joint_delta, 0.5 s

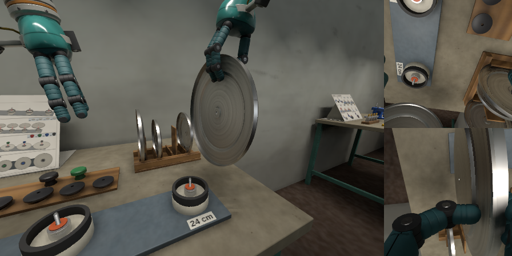R joints 99 74 -61 97 109 -102 -40, 465 -251 303, -1 9 -100, 1 100 9, 0, tips 0 20 121, 12 32 148, -12 32 148. L joints 100 44 -65 77 -80 90 64, 542 59 235, 1 -20 -98, 99 13 -2, 126, tips 0 75 145, 12 -74 147, -12 -74 147. Torso joints 469. Base. Head -24 14. Camera 194 -37 262, 89 -39 -24, -40 -92 0

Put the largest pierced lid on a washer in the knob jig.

R501496499493499500498500t500511484i500484497m500484497 L499498499493500500495500t500501500i500500500m500500500 B399476501 E500500
